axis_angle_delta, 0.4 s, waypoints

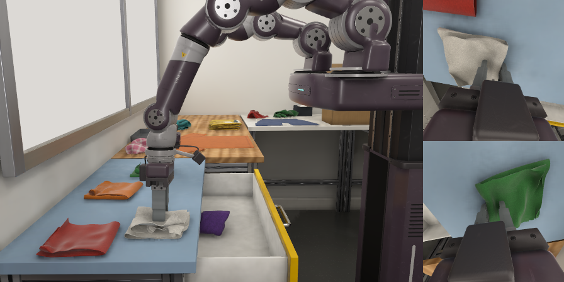R 548 -188 814, 8 3 -100, 100 0 8, 26. L 503 217 814, 3 9 -100, -3 -100 -9, 28. Base. Camera 376 994 1136, 1 -98 -19, -100 -1 -1

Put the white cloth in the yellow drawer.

right position: 0.2 0.0 -0.2; rotation: 0.61 0.68 -0.42 0.5; gripper: 2.0
left position: 0.0 0.4 -0.2; rotation: -0.35 -0.93 0.05 0.5; gripper: 2.3
base: 0.0 0.0 0.0
